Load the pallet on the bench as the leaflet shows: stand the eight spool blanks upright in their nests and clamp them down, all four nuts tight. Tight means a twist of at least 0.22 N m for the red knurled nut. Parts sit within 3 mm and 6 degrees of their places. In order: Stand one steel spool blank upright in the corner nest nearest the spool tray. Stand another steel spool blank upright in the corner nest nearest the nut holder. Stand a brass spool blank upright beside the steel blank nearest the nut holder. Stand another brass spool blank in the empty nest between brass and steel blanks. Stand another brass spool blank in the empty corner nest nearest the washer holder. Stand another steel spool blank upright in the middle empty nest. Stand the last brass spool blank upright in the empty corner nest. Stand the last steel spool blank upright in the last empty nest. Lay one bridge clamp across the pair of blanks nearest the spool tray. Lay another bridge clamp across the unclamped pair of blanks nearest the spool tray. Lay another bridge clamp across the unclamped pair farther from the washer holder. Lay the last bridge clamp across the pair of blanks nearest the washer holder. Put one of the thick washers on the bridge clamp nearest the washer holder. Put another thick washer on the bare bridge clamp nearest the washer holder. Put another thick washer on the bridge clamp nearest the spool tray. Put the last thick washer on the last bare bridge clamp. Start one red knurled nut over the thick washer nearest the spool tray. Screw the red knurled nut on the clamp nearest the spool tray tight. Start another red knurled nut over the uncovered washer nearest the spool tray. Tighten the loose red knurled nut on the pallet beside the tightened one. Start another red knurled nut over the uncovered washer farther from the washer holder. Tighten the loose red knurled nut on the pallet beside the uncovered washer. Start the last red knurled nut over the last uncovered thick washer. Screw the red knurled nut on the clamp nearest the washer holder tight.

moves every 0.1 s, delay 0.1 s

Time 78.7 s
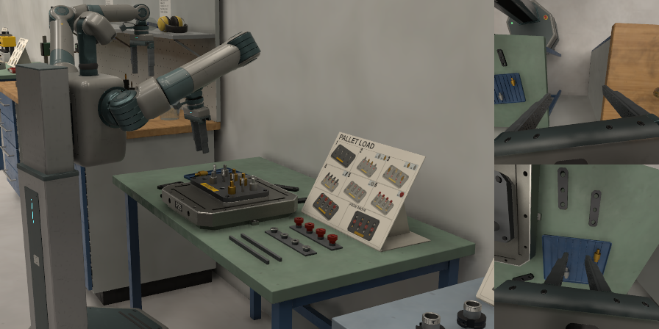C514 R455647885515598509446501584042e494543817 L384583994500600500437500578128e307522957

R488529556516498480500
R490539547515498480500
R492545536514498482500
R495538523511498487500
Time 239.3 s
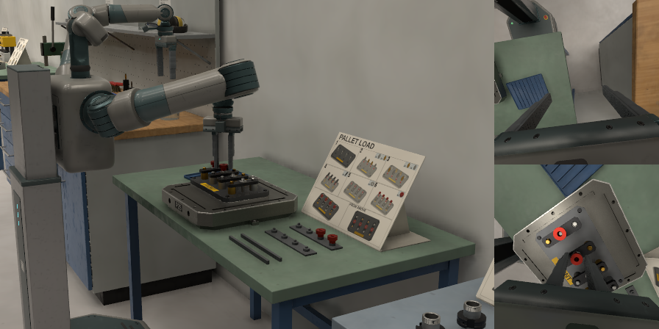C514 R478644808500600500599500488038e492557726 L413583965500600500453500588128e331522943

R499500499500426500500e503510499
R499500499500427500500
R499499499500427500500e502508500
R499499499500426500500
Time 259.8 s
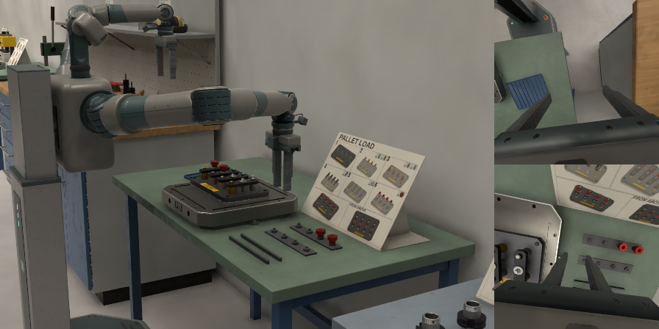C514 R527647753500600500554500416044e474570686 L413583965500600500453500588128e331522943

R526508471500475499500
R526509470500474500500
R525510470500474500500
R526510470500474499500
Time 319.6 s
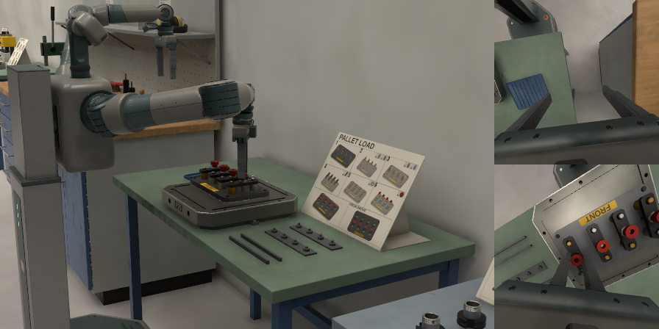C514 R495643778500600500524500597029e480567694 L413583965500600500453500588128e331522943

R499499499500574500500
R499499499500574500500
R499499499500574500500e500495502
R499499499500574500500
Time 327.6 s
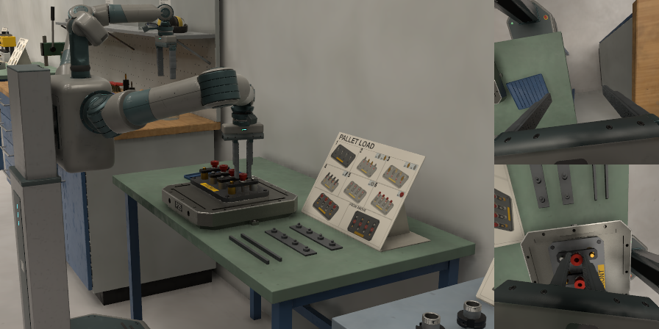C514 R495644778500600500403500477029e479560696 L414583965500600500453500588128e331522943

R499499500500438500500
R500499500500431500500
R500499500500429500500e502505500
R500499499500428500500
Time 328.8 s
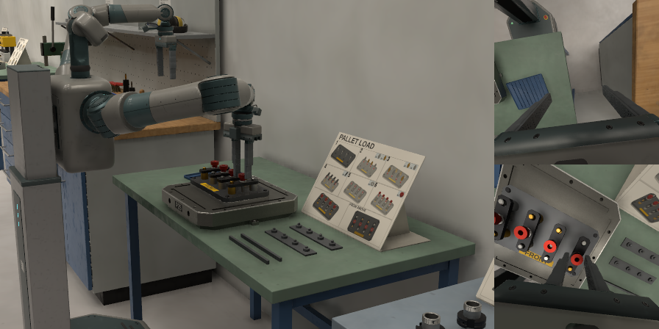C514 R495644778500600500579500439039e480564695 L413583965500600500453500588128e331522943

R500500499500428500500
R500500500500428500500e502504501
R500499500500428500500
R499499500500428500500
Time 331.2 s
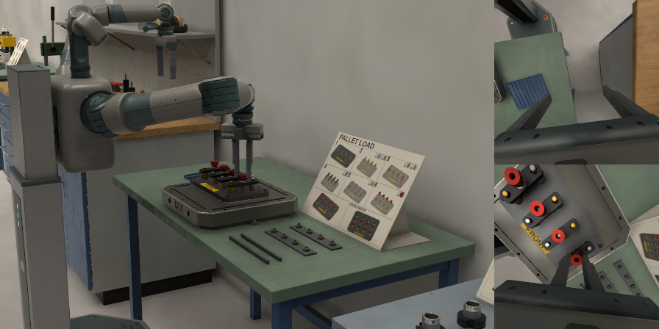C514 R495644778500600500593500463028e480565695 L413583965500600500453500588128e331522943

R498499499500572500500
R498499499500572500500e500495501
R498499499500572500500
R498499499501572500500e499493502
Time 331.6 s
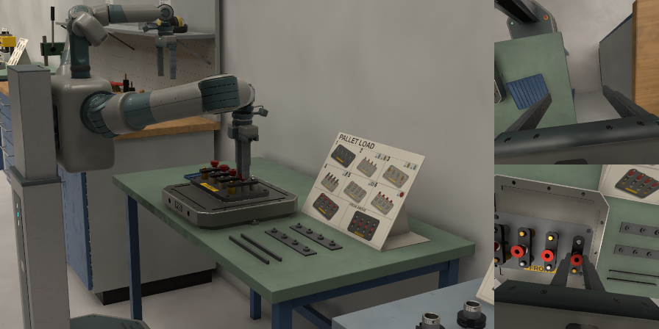C514 R495644778500600500538500408028e479564695 L414583965500600500453500588128e331522943

R498499499501572500500
R498499499501572500500
R498499499500572500500e500494503
R498499500500572500500
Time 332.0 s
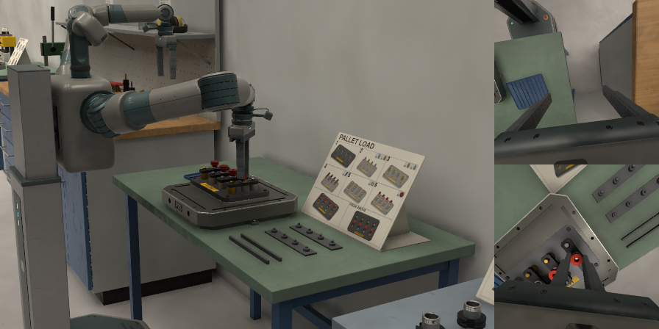C514 R495644778500600500460500408028e479562695 L414583965500600500453500588128e331522943

R498499500500572500500
R498499500500568500500e500493502
R498499500500549500500
R498499500500528500500
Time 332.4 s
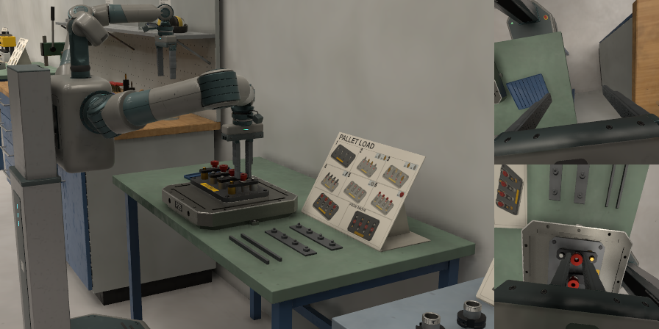C514 R495644778500600500407500462028e479560696 L414583965500600500453500588128e331522943

hold
hold
hold
hold
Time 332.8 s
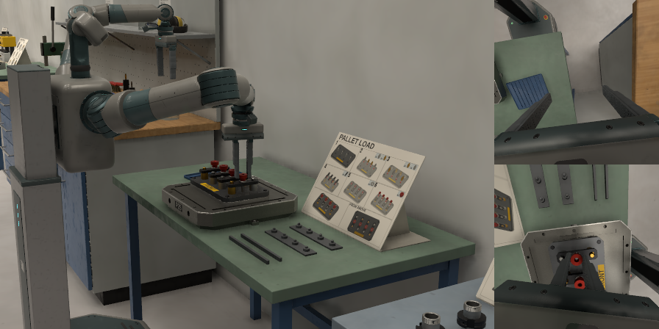C514 R495644778500600500402500478028e479559696 L414583965500600500453500588128e331522943

R498499500501477500510
R498499500500455500500
R499499500500438500500e502505500
R500499500500431500500
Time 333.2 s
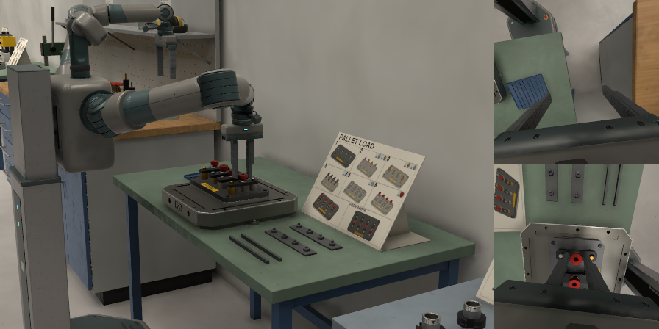C514 R494644778500600500412500452038e479560696 L413583965500600500453500588128e331522943

R500499499500429500500e501503500
R500499499500428500500
R499499499501428500500
R499499500501428500500e501504500
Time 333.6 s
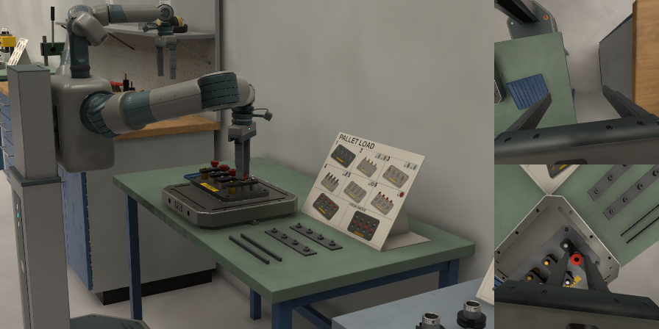C514 R495644778500600500472500404038e479562695 L413583965500600500453500588128e331522943

R499499500500428500500
R499499500500428499500
R499499500500428500500e502504501
R499500499500428500500
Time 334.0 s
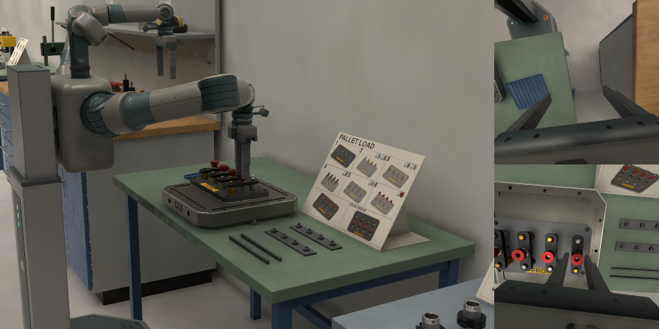C514 R495644778500600500550500413038e479563695 L413583965500600500453500588128e331522943

R500499499500428500500e501503499
R500499499500428500500
R499499499500428500500
R499499500500428500500e501502499
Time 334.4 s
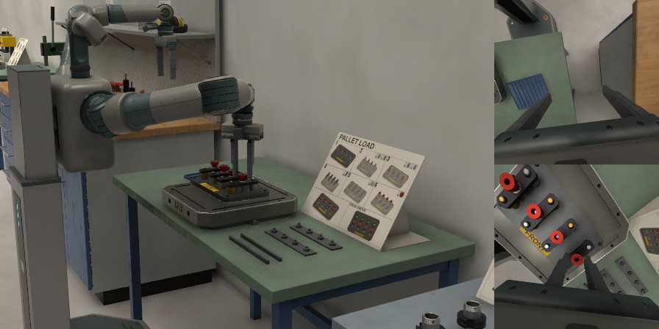C514 R495644778500600500597500475038e480565695 L413583965500600500453500588128e331522943

R499499500500428500500
R499500499500428500500
R499500499500428500500e501504500
R499499499500428500500
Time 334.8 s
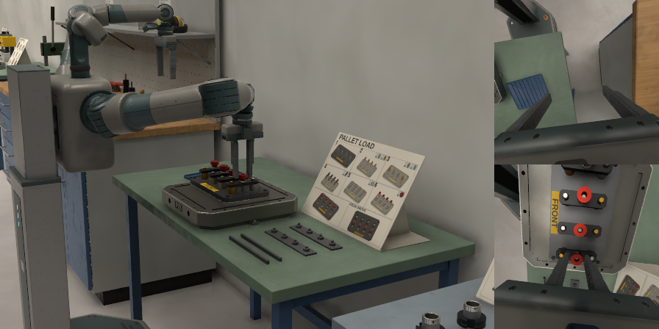C514 R495644778500600500585500552038e480566695 L413583965500600500453500588128e331522943

R499499500500427500500
R499499500500427500500e502503502
R499499500500428500500
R500499500500428500500
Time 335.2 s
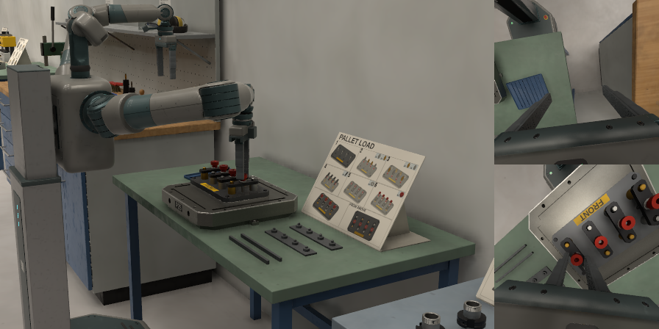C514 R495644778500600500521500598038e480568694 L413583965500600500453500588128e331522943

R499499499500428500500e501502501
R499499499500435500462
R499499499500472500500
R499499500500515500500
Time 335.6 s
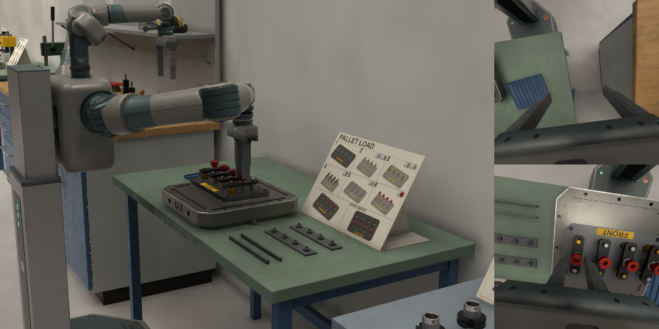C514 R495644778500600500448500586029e480569694 L413583965500600500453500588128e331522943

R499499500500548500500e501496503
R499499500500564500500
R499499500500569500500
R499499499500571500500e500495502
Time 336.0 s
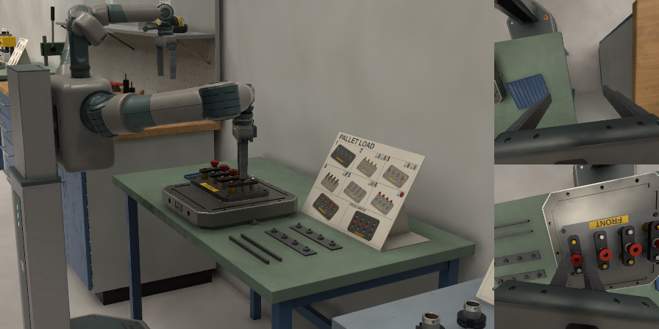C514 R495644778500600500493500600029e480568694 L413583965500600500453500588128e331522943

R499499499500571500500
R499499499500572500500
R499499499500572500500e500495502
R499499499500572500500
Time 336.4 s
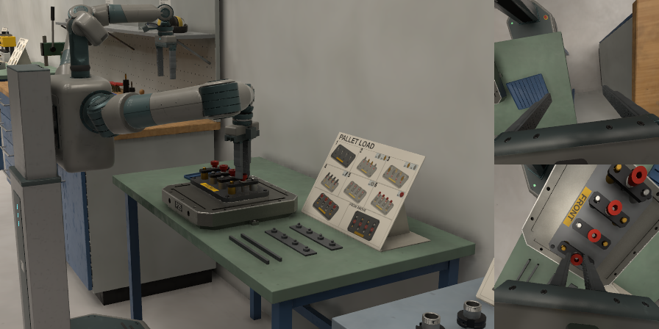C514 R495644778500600500566500575029e480567694 L413583965500600500453500588128e331522943

R499499499500572500500
R499499499500572500500e500495502
R499499499500571500500
R499499499500571500500e500494502
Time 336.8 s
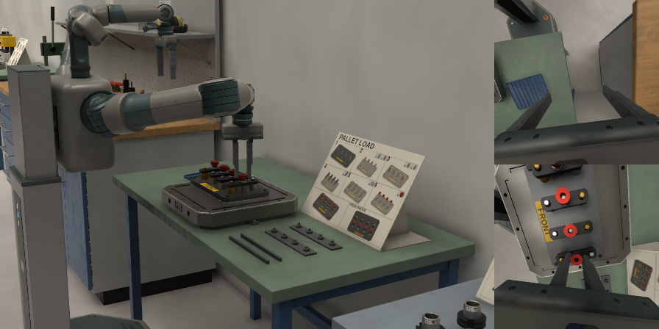C514 R495644778500600500600500505029e480566695 L414583965500600500453500588128e331522943

R499499499500572500500
R498499499500572500500e500494502
R498499499500572500500
R498499499500572500500
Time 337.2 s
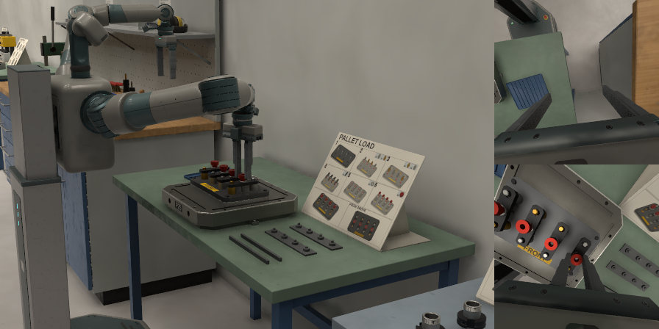C514 R495644778500600500574500433029e480564695 L414583965500600500453500588128e331522943

R499499500501572500500e500495502
R499499500500572500500
R500499500500573500500
R500499499500570500500e500495503
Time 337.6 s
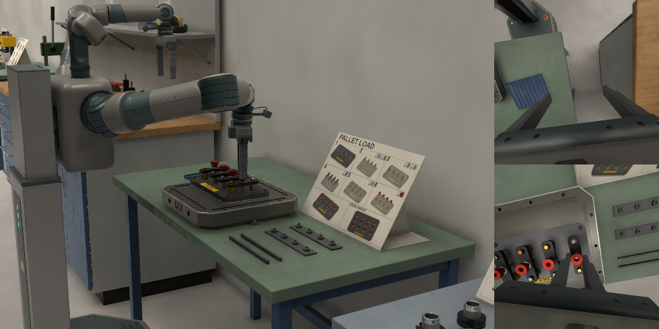C514 R495644778500600500505500400029e479563695 L413583965500600500453500588128e331522943

R500499499500552500500
R499499499
hold
R499499499500506500500
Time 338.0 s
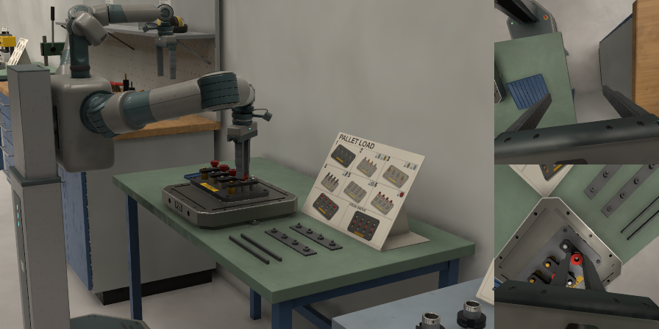C514 R495644778500600500454500411029e479562695 L413583965500600500453500588128e331522943

hold
hold
hold
R499499499500502500510
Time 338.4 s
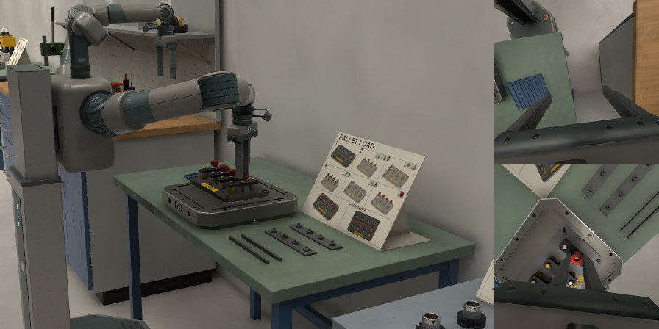C514 R495644778500600500452500412028e479562695 L413583965500600500453500588128e331522943

hold
hold
hold
hold
hold
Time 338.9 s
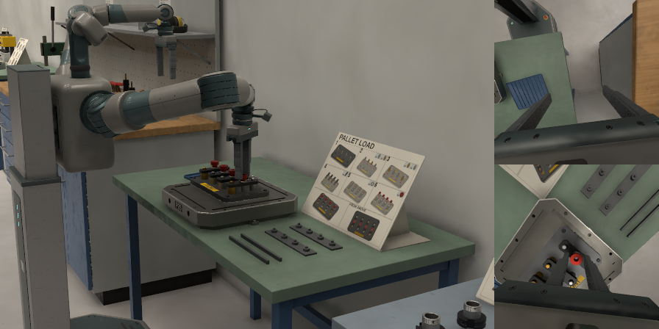C514 R495644778500600500451500413038e479562695 L413583965500600500453500588128e331522943

R499488500
R499476499500500500508
R499462495
R498454488500500500513e488486489
R497451477
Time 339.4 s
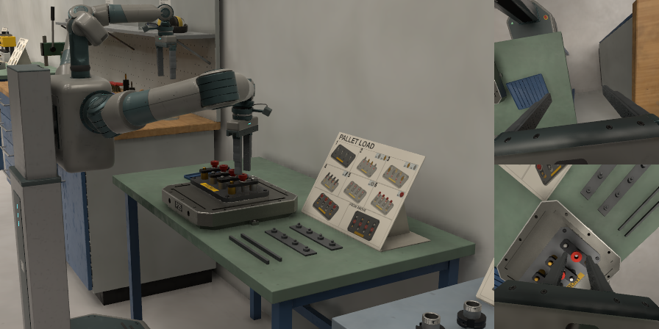C514 R495638777500600500451500413046e478560695 L414583965500600500453500588128e331522943

R495452466500500500513
R494456459
R494460456500500500507
R495467460
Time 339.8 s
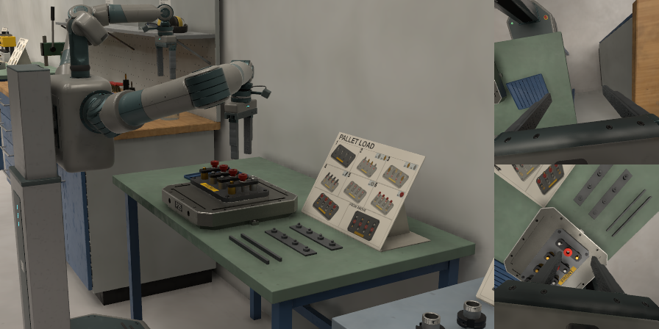C514 R493623769500600501451501413073e471559686 L413583965500600500453500588128e331522944

R496473467
R497482478
hold
hold
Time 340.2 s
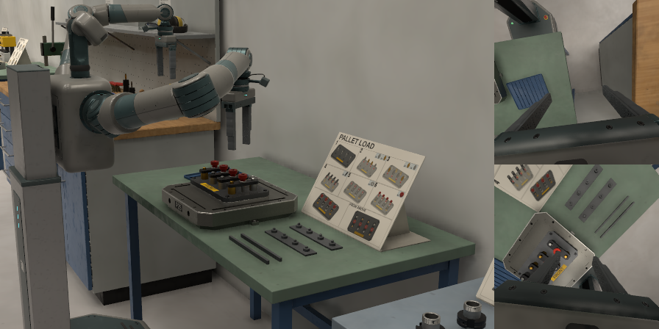C514 R492613758500600501451501413080e465562678 L413583965500600500453500588128e331522944

hold
hold
hold
hold
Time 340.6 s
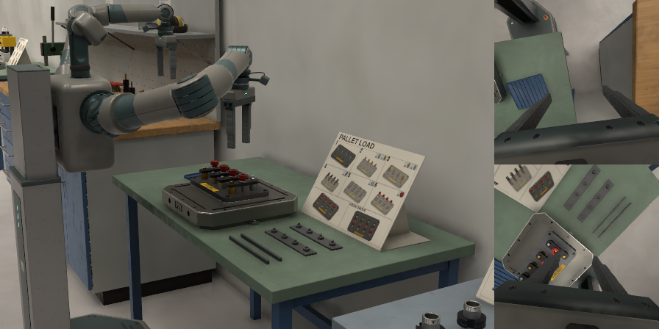C514 R492613756500600500451500413080e464563678 L414583965500600500453500588128e331522944

hold
hold
hold
hold
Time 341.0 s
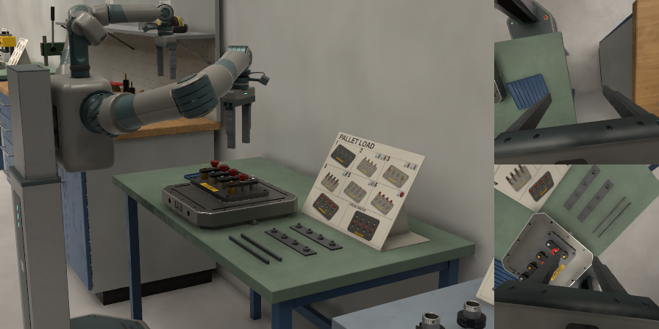C514 R492613756500600500451500413080e464563678 L414583965500600500453500588128e331522944

hold
hold
hold
hold
